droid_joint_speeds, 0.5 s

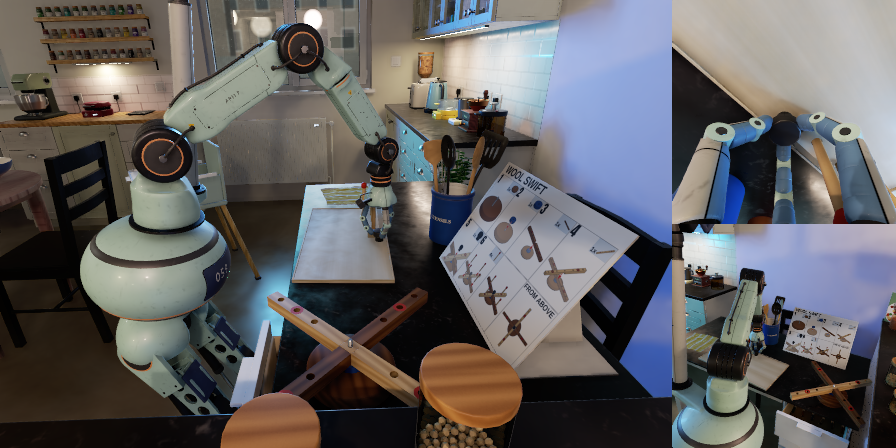R joints -30 45 92 -6 36 -77, 452 278 39, 0 1 -100, -38 93 1, 30, tips 0 -22 147, 21 12 147, -19 11 147. Torso joints 275. Base. Camera 462 -783 527, -12 91 -40, 99 12 -3

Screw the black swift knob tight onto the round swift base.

[0.05, -0.30, 0.13, 0.03, 0.17, -0.09, 0.89, 0.000, 0.000, 0.000, 0.000, 0.000, 0.000, 0.000, 0.000, 0.000, 0.000, 0.000, 0.000, 0.000]
